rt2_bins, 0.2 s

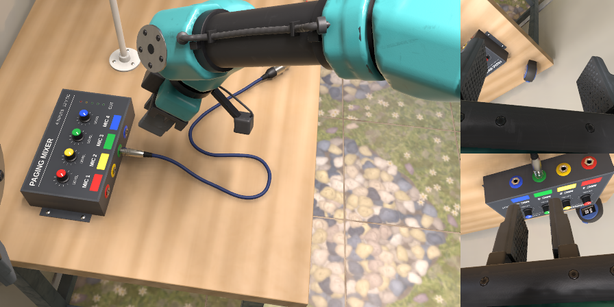R 762 -73 923, 26 43 -86, -77 63 8, 25. L 561 208 1105, 0 0 -100, 0 100 0, 94. Camera 341 78 1515, 44 -30 -84, -52 -85 3

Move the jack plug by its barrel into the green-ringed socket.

0 125 123 141 128 128 128 187 128 128 128 128 128 128 0
